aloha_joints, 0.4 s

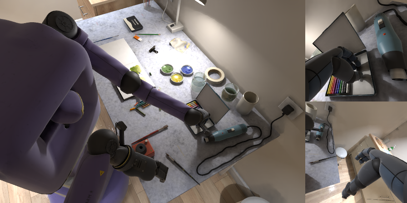R joints 80 24 -73 116 45 -102 80, 475 -63 1053, 0 0 -100, 100 0 0, 83, tips 17 -11 104, 26 92 107, 7 92 107. L joints 50 3 -21 40 -21 -75 85, 633 302 780, 2 0 -100, -39 -92 -1, 15, tips 17 -26 106, 26 -56 107, 7 -56 107. Torso joints 370. Camera 533 -221 1681, -15 53 -83, 96 29 1
[0.871, 0.058, -0.358, 0.693, -0.361, -1.315, 1.484, 0.18, 0.017, -0.026, 0.106, 0.026, -0.056, 0.107, 0.007, -0.056, 0.107, 1.401, 0.424, -1.269, 2.032, 0.782, -1.780, 1.389, 1.00, 0.017, -0.011, 0.104, 0.026, 0.092, 0.107, 0.007, 0.092, 0.107, 0.370]

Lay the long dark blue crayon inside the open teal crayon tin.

[0.861, 0.052, -0.360, 0.710, -0.364, -1.327, 1.487, 0.16, 0.017, -0.028, 0.105, 0.026, -0.055, 0.106, 0.007, -0.056, 0.107, 1.401, 0.424, -1.269, 2.032, 0.782, -1.780, 1.389, 1.00, 0.017, -0.011, 0.104, 0.026, 0.092, 0.107, 0.007, 0.092, 0.107, 0.370]
